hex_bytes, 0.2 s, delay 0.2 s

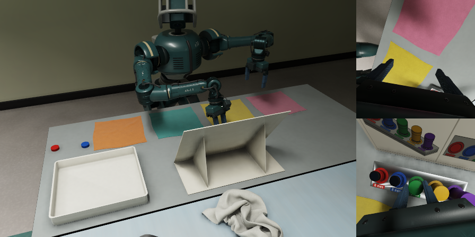R 182 730 1086, 19 96 -22, -74 -1 -67, 36. L 395 637 1386, 0 100 1, 52 1 -85, 110. Base. Camera 807, -1 53 85, 100 2 0

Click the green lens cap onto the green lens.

7F880081E800800800FEE800800800800800800000800800800
